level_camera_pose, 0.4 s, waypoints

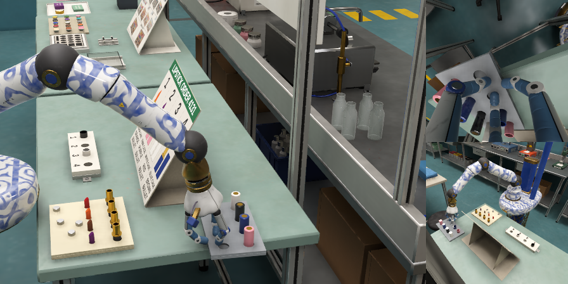R 1 862 1292, 19 98 7, -71 9 69, 24, tips 0 -20 145, 14 9 143, -21 7 146. Base. Camera 883, 0 43 90, 100 0 0
R500715573519598507429509569024t500500500i500500500m500500500 B500500500

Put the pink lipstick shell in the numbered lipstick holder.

R493715571518598507426509567009t500506497i494495497m514497494
